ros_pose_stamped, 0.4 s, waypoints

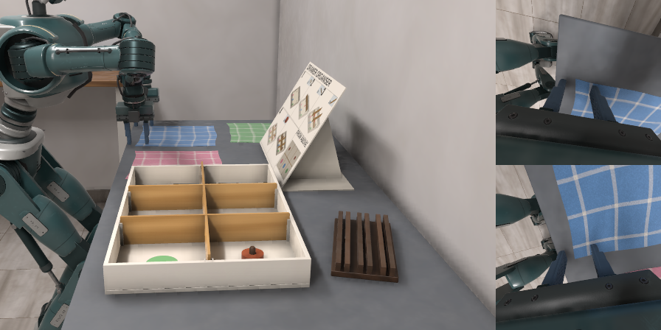R 301 -29 818, 4 14 -99, 100 -3 3, 43. L 301 195 815, 2 -13 -99, 100 -3 2, 43. Base. Camera 479 -1769 1321, 9 94 -32, 100 -9 2
right_pose: {position: {x: 0.3008, y: -0.0293, z: 0.8177}, orientation: {x: -0.715, y: -0.696, z: -0.060, w: 0.036}}
right_gripper: {position: 0.0430}
left_pose: {position: {x: 0.3005, y: 0.1954, z: 0.8152}, orientation: {x: 0.716, y: 0.695, z: -0.038, w: 0.054}}
left_gripper: {position: 0.0434}
base: {forward: 0.0000, left: 0.0000, turn_left: 0.000}

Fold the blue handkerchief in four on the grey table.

right_pose: {position: {x: 0.3010, y: -0.0278, z: 0.8105}, orientation: {x: -0.715, y: -0.696, z: -0.061, w: 0.036}}
left_pose: {position: {x: 0.3014, y: 0.1944, z: 0.8092}, orientation: {x: 0.716, y: 0.695, z: -0.038, w: 0.054}}
base: {forward: 0.0000, left: -0.0002, turn_left: 0.000}
